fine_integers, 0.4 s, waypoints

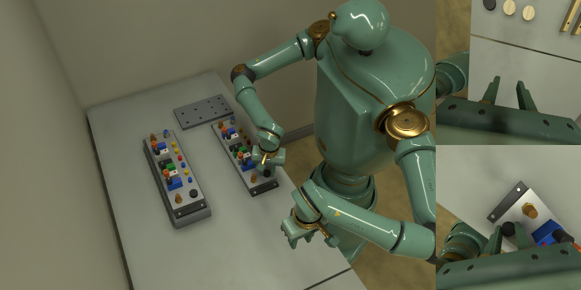R 381 30 848, 0 0 -100, 89 -45 0, 27. L 424 367 982, 0 0 -100, 99 11 0, 36. Camera 722 759 1920, -15 -64 -75, -96 28 -5
38082,3045,84753,-26711,-16498,11,2653,42386,36724,98205,-20918,-23434,-16,3584

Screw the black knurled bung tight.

38118,2973,84727,-31053,-4595,9,0,42421,36674,98229,-20919,-23429,-17,3584
